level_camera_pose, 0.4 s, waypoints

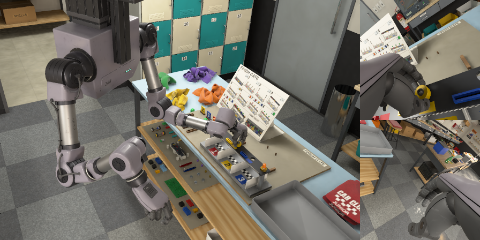R -36 879 744, 0 100 0, 86 0 -51, 43, tips 15 18 124, 23 76 125, 5 76 125, -11 40 65, -27 38 59. L 329 1045 1342, 4 100 0, -71 3 -70, 25, tips 15 -26 124, 22 -66 125, 5 -66 125, -12 -43 56, -28 -40 51. Base. Camera 1203, 2 57 82, 100 -4 0
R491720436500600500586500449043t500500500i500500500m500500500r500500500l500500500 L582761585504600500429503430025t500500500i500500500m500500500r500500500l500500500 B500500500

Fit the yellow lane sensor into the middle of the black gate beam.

R491720436500600500586500449042i500501500 L582761585504600500429503430026t500501500i500499500m500499500
